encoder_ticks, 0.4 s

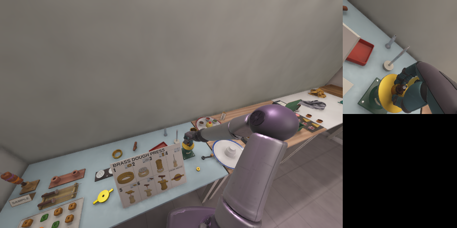R joints 26 39 31 113 -7 0 -26, 545 61 128, 0 0 -100, 89 45 0, 20, tips 15 28 124, 24 63 125, 6 63 125, -10 40 64, -21 40 57. Torso joints 680. Base. Camera 28 158 825, 77 4 -63, 5 -100 0
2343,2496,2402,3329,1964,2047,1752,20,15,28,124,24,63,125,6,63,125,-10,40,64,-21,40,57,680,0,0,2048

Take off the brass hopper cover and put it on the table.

2357,2470,2419,3330,1969,2073,1756,5,17,47,118,22,51,122,6,55,121,-10,40,60,-20,40,54,680,0,0,2048
